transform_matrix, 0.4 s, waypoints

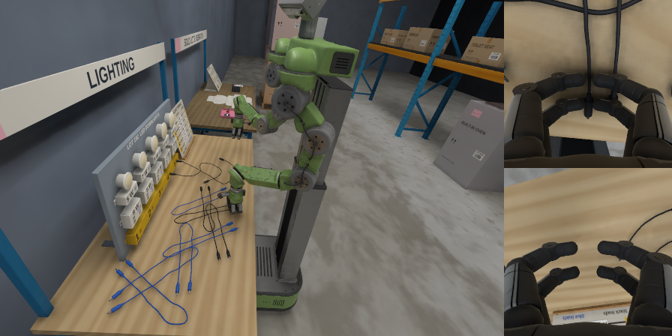R 270 -485 919, 0 0 -100, 18 98 0, 22, tips 18 -19 131, 18 19 131, -18 19 131, -18 -20 131. L 252 90 780, 4 -11 -99, 32 -94 12, 7, tips 18 12 130, 18 -10 130, -18 -11 131, -18 14 130. Base. Camera 239 1014 1636, -5 -84 -54, -100 0 10
right matrix: -0.984 0.178 0.003 0.270 0.178 0.984 0.003 -0.485 -0.002 0.003 -1.000 0.919; gripper: 0.022; thumb: 0.018 -0.019 0.131; index: 0.018 0.019 0.131; middle: -0.018 0.019 0.131; ring: -0.018 -0.020 0.131
left matrix: 0.945 0.325 0.041 0.252 0.327 -0.938 -0.115 0.090 0.001 0.122 -0.993 0.780; gripper: 0.007; thumb: 0.018 0.012 0.130; index: 0.018 -0.010 0.130; middle: -0.018 -0.011 0.131; ring: -0.018 0.014 0.130
base: 0.000 0.000 0.000

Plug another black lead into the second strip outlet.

right matrix: -0.984 0.178 0.002 0.271 0.178 0.984 0.003 -0.485 -0.002 0.003 -1.000 0.919; thumb: 0.018 -0.020 0.131; middle: -0.018 0.020 0.131; ring: -0.018 -0.019 0.131
left matrix: 0.945 0.326 0.039 0.252 0.328 -0.938 -0.108 0.091 0.002 0.115 -0.993 0.778; gripper: 0.000; thumb: 0.018 0.006 0.130; index: 0.018 -0.004 0.131; middle: -0.018 -0.012 0.131; ring: -0.018 0.015 0.130
